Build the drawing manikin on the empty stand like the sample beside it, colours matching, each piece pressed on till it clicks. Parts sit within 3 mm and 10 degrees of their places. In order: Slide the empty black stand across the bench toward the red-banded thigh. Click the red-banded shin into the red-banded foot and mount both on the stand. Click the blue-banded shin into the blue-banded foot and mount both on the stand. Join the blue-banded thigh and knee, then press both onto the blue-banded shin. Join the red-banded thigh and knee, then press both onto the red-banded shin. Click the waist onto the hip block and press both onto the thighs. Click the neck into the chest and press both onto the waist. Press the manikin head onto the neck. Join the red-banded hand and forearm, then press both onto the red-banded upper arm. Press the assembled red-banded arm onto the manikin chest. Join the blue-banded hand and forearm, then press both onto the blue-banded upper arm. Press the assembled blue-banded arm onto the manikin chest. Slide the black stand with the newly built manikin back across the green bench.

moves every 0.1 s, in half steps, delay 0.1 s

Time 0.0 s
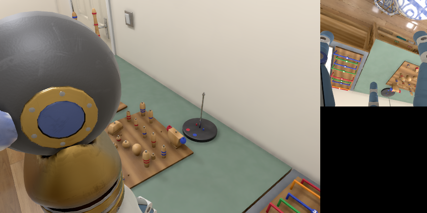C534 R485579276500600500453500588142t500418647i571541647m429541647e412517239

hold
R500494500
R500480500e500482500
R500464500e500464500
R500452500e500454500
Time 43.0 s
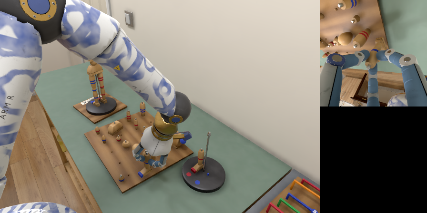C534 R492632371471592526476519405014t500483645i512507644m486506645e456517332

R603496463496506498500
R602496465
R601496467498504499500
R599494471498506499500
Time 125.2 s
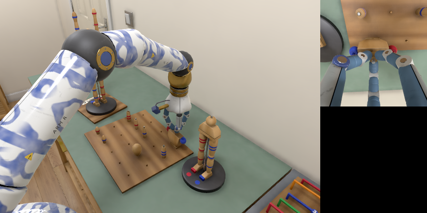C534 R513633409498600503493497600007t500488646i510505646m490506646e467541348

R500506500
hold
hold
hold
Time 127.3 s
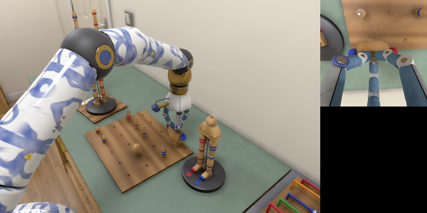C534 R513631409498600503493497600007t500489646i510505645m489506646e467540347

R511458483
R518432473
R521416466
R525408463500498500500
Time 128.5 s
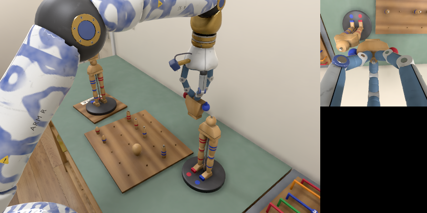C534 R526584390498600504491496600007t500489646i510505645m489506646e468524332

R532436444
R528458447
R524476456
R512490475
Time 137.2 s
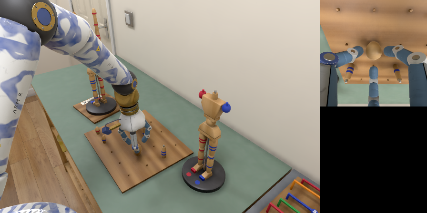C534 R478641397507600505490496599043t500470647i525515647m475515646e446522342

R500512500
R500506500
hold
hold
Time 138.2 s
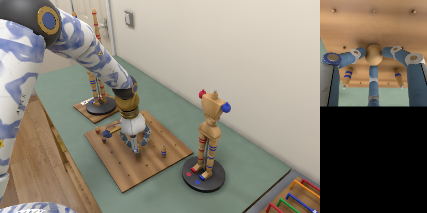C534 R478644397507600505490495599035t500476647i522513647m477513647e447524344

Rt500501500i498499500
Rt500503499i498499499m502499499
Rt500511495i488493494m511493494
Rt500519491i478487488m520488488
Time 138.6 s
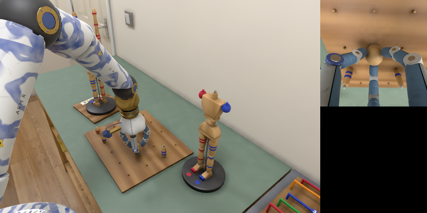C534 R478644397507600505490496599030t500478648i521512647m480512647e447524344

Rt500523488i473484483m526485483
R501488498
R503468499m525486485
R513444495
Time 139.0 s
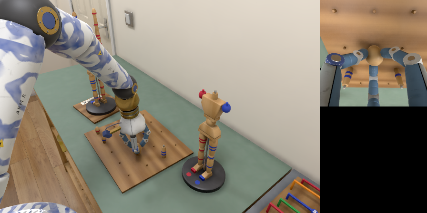C534 R477644397507600505490496599026t500480646i519511646m482510646e447523343

R532424489m525487485
R548412479
R558408477
R561406476
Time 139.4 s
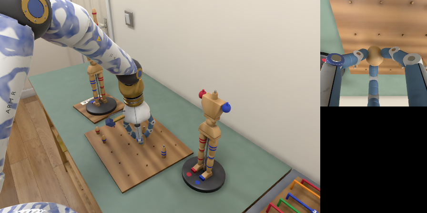C534 R482632396507600505490495599026t500481646i519512646m482510646e447517336

R561406476e502476463
R559404475
R558404477
R559406475
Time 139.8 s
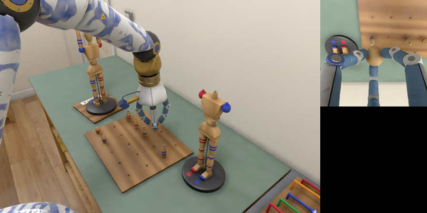C534 R496609390507600506490495599026t500481646i519512646m482510646e449511327

R561406476
R561406476
R562408475
R563408475
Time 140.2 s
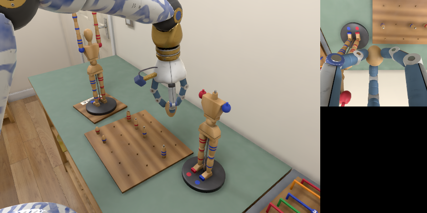C534 R508589385507600505490495599026t500481646i519512646m482510646e452509322

R563410475
R568414475i474483483m526488485
R572420475
R572434480
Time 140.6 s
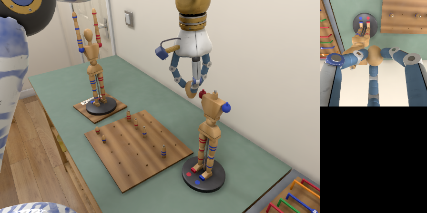C534 R520572380507600505490495599026t500481646i519512646m482510646e458511321

R563456486
R542476492
R519492498
hold
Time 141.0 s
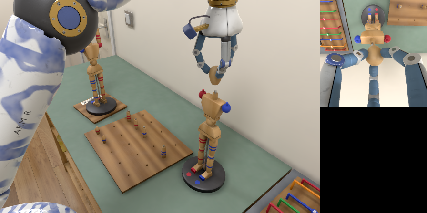C534 R534560376507600505490495599026t500481646i520511646m482511646e468518324

hold
R500500500
R501504498502500501500
R501512494505500504500
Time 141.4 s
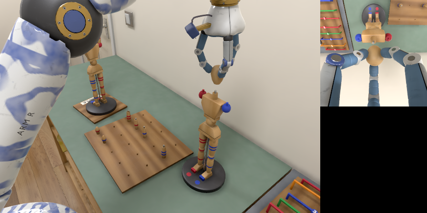C534 R535560376507600505490495599026t500481646i520511646m482511646e469519324

R499518493506500505500
R500518496
R498512499
R500506500
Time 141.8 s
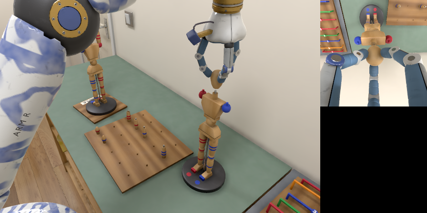C534 R535563375504600508490492599026t500481646i520511646m482511646e469517322

hold
hold
R501502498
R501504498
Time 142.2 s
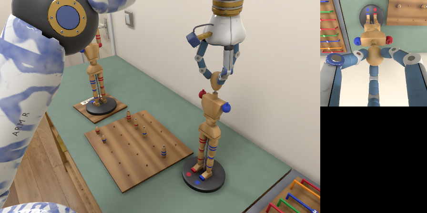C534 R535564375504600508490492599026t500481646i520511646m482511646e468517322

R499504497
R498506499
R500506500
R500506500i473484482
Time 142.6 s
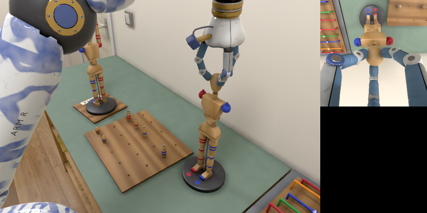C534 R535565375504600508490492599026t500481646i520511646m482511646e468517322

hold
hold
hold
R500514500
R500526500
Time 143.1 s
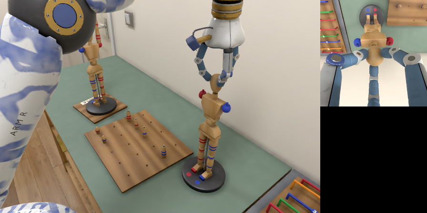C534 R535565375505600509490492599026t500481646i520511646m482511646e468517322

R500528500
R502526501
Ri474484485m525485485
hold
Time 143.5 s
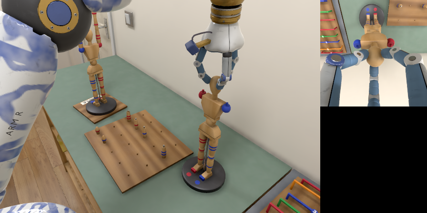C534 R535567375505599509490491599026t500482645i520512645m482511645e467516322

hold
R501510503
R503500504
R504496502
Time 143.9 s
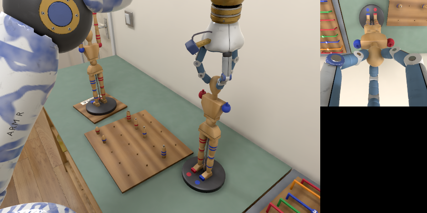C534 R535567375505599509490492599026t500482645i520512646m482511645e467516322

R500492500
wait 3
Rt500511495i486492493m513492493
Rt500501500i499500500m501500500
Rt500499500i501500500m499501500
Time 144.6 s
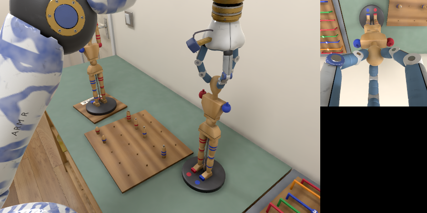C534 R535566375504600508490492599026t500481646i520512646m482510646e468517322

Rt500499500i501501500m499501500
Rt500498499i501501499m499501499
Rt500497500i502501500m498501500
Rt500492500i505503500m495503500
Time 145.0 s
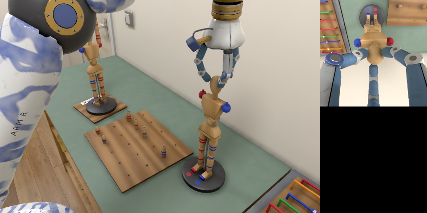C534 R535566375504600508490492599030t500479646i522513647m480511646e468517322

Ri504502500
Ri502501500
Rt500498500
R500488500m499501500
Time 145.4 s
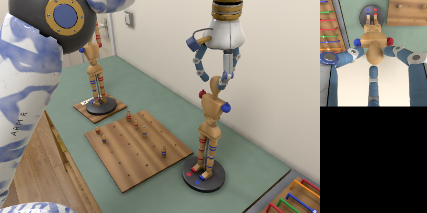C534 R535566375504600508490492599042t500472646i526515647m475514646e468517322

R500470500t500499500
R495464502500498500500
R486474506500496500500
R465494516501494498500
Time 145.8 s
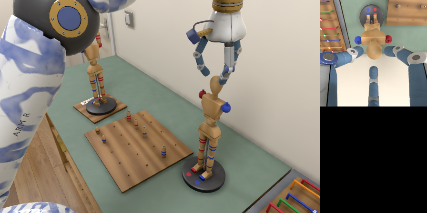C534 R535561375504600508490492599043t500471646i526515647m475515646e469517322

R439514528501490498500
R419534538501488498500
R413548542499488497500
R414558543501486498500
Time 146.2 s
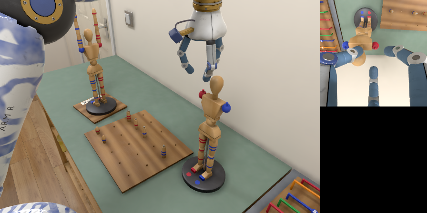C534 R523563381505599509483492598043t500470646i526515647m475515646e461512321

R417564542501484498500
R420568541501484498500
R422572540501484498500e468496511
R423572543501482498500
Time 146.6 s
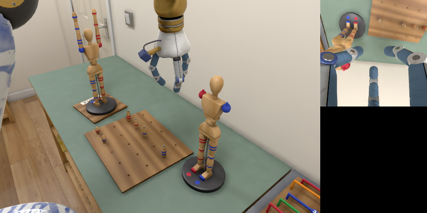C534 R506577389506599510473492596043t500470646i526515647m475515646e452508320

R423572543501482498500
R422570542501482498500
R420568541503482499500
R419566543503482499500
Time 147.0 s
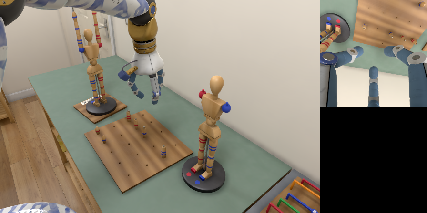C534 R490592398506599511461492592043t500470646i526515647m475515646e446509323

R419566543501484498500
R419566543501484498500
R417566542503482499500
R420566541504482497500
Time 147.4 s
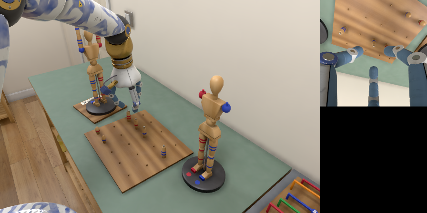C534 R472606407506599512450492586043t500470646i526515647m475515646e443512330

R422568542504484497500
R420570541503486499500
R422570542503486499500
R422570540503486499500
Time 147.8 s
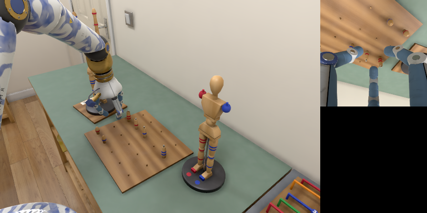C534 R456621416506599515440492579043t500470646i526515647m475515646e438517338

R422568542503488499500
R429560536503490499500e464540542
R444546528503492499500
R465528516
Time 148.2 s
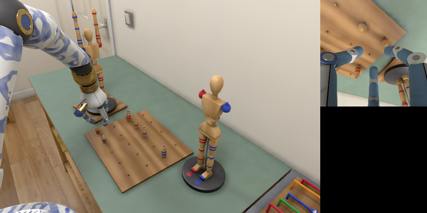C534 R439635424505599516433492574043t500470646i526515647m475515646e432526348

R487512509
hold
hold
hold
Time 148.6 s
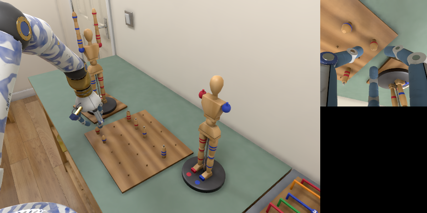C534 R435639427505598517432491572043t500470646i526515647m475515646e429529351

hold
R501504498t500502500i498498500m502499500
R499512497t500504500i496497500m504498500
R498520499t500504500i496497500
R500524500t500504500i495498500m504498500
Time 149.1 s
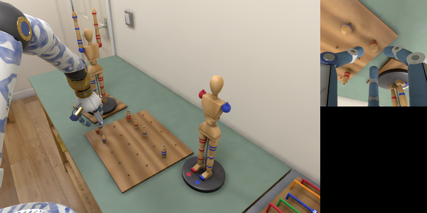C534 R435640426505598517432491572040t500472646i524514647m476514646e429529351

R500526500t500504500i496498500m504498500
R501524498t500504500m504498500
R500516500t500502499i496498498m503498499
R500510500t500509497i488493494m511493495
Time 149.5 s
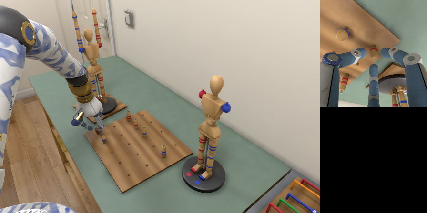C534 R435645426505598517432491572029t500477646i519511647m480512646e429532353

Rt500501500i498498499m502498499
Rt500507498i491495496m509495496
Rt500497502i506503503m495503503
hold
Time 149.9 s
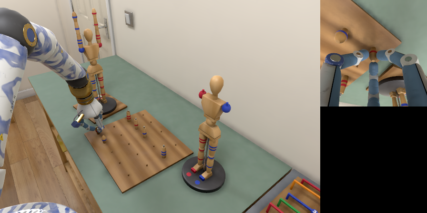C534 R435646427505598517432491572016t500482645i513507644m487508644e429533354

hold
Rt500503501i499499502m502499501
hold
Rt500505500i496498500
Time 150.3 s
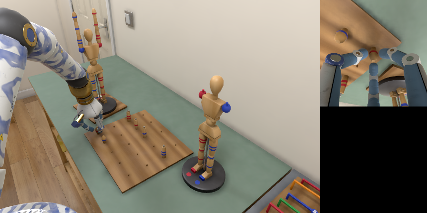C534 R435646426505598517432491572024t500480647i517510646m483510647e429532354

Rt500505500i495497500m504497500
Rt500505500i495497500m504498500
Rt500505500i495498500m504498500
Rt500504498i495497497m504497498
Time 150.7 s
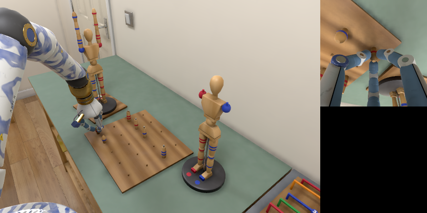C534 R435646426505598517432491572012t500486647i513507647m487507647e429532354

Rt500511493i485491490m514492491
R500502500t500518488i476486482m523486483
Rt500521487i474485480m526486480
R501492498t500520488m525486482
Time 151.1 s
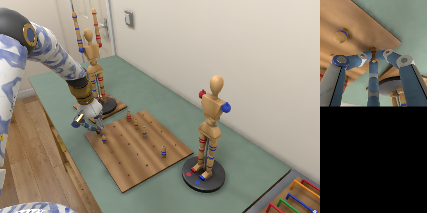C534 R435646426505598517432491572009t500488646i511506646m489506646e429533354

R503480499t500517490i478487484m522488485
R513474502t500513493i482489488m517490489
R529474505
R551474509497500501500
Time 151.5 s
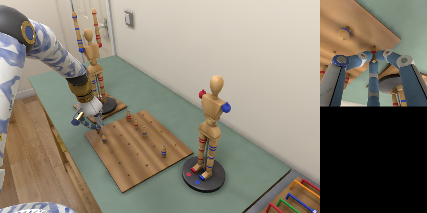C534 R435644426505598517432491572008t500489646i511506646m489506646e430531352

R573470514
R588466516
R595464515
R595464515497500501500
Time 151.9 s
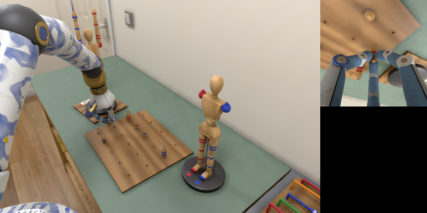C534 R449637429505599516432492572008t500488646i511506646m489506646e438531352

R592466516
R582472516
R564484511
R540494509
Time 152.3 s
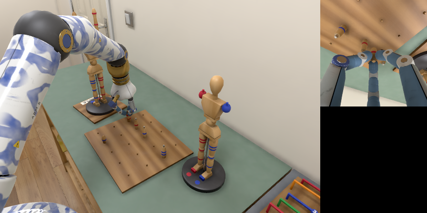C534 R468630433504599514432492572008t500488646i511506646m489506646e448534352

R518498504
hold
hold
hold
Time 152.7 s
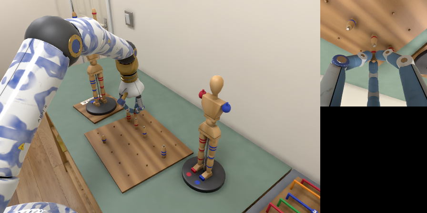C534 R474629434504599515432492573008t500488646i511506646m489506646e451536352

hold
R500504500
R499510502
R499514502
R500512500
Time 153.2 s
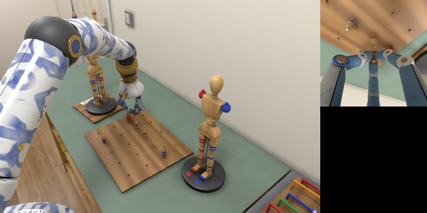C534 R474630434504599515432492573008t500488646i511506646m489506646e451536353

R501508498
R501506498
R500506500
R500506500i483489488m518491489
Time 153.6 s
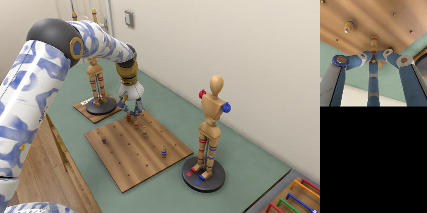C534 R474632434504599515432492573008t500488646i511506646m489506646e451537353

R500506500
hold
R500502500
hold
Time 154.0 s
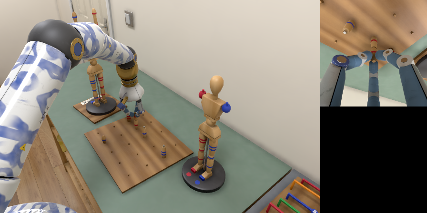C534 R474634434504599515432492573008t500488646i511506646m489506646e451538354

hold
hold
R500512500
R498522499
R499526497t500514492i481488487m519490487
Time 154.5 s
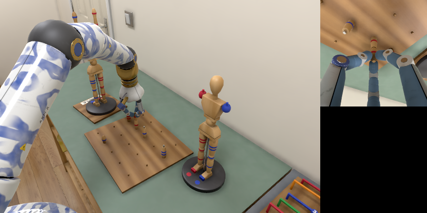C534 R474634434504599515432492573008t500488646i511506646m489506646e451538354

R500530500t500516491i479486485m522488485
R500528500t500518489i476486483m523486483
R500524500t500519489i475485482m524486483
R500510500
